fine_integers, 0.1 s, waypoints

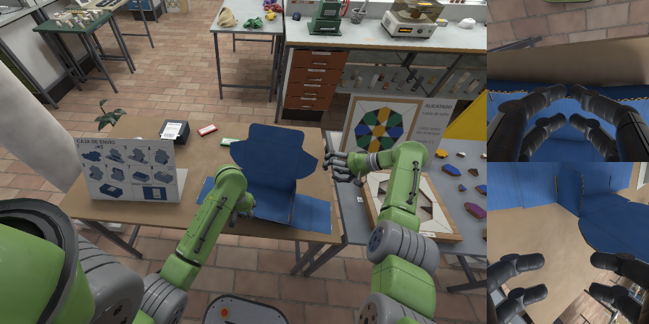R 643 -194 151, 21 66 -72, 2 74 68, 44, tips 18 -30 130, 18 30 130, -18 30 131, -18 -30 130. L 434 91 86, 16 -11 -98, 2 99 -11, 3, tips 18 10 147, 18 -9 147, -18 -9 147, -18 10 146. Base. Camera 106 16 803, 60 14 -79, 22 -97 0
64284,-19374,15136,1335,27512,10699,4354,1848,-2978,13027,1842,2976,13030,-1842,2977,13067,-1842,-2979,13018,43358,9090,8601,239,29765,-1650,293,1820,975,14713,1842,-918,14703,-1842,-941,14666,-1842,958,14622,0,0,0

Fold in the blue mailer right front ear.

70278,-15002,15236,1755,26590,11572,4281,1847,-2971,13028,1842,2987,13022,-1842,3009,13057,-1842,-2986,13009,45084,8973,3619,140,30000,-2143,262,1817,953,14706,1842,-942,14681,-1842,-939,14705,-1842,1022,14787,-1,35,-4
